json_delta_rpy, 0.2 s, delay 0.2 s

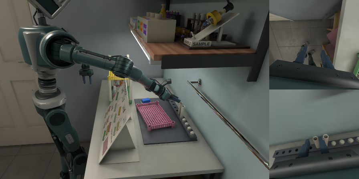R 630 -487 139, 75 -41 -51, -48 -88 1, 30. L 331 270 62, 0 0 -100, 70 -71 0, 46. Base. Camera -150 -1095 670, 53 73 -44, 81 -59 0

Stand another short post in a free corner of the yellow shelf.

{}
